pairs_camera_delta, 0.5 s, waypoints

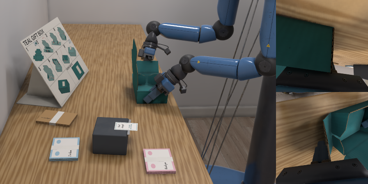R 26 -82 1776, -22 97 -4, 11 -1 -99, 0. L 38 27 1568, -74 63 23, 11 45 -89, 10. Base. Camera 1492, 4 -91 -41

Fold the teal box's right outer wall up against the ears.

R: position x=+1 y=-4 z=-18 rotation rx=+0.7 ry=-0.1 rz=+0.7 grip=+24 | L: position x=-1 y=+3 z=+0 rotation rx=-2.2 ry=-0.8 rz=+0.2 grip=-9 | base forward=+0 left=+0 turn_left=+0.0
